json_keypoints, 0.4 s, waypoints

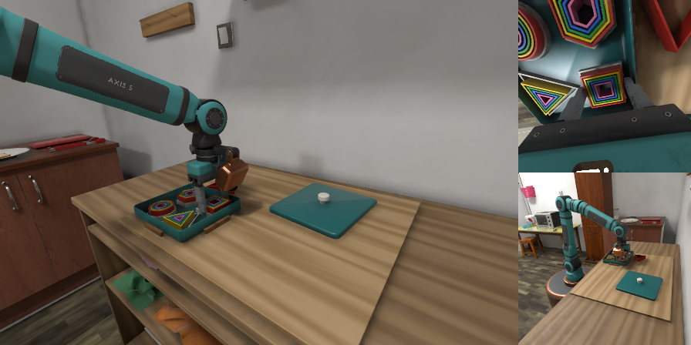R 638 -16 42, -1 0 -100, 99 11 -1, 69. Base. Camera 304 -543 340, 65 68 -34, 71 -70 -5
{"arm": {"points": [638.5, -16.4, 161.6, 593.4, -21.6, 41.9, 682.2, -11.3, 41.4]}, "base": [0.0, 0.0, 0.000]}

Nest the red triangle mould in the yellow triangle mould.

{"arm": {"points": [639.2, -16.2, 174.2, 594.2, -21.8, 54.5, 682.9, -11.6, 53.9]}, "base": [0.1, 0.0, 0.000]}
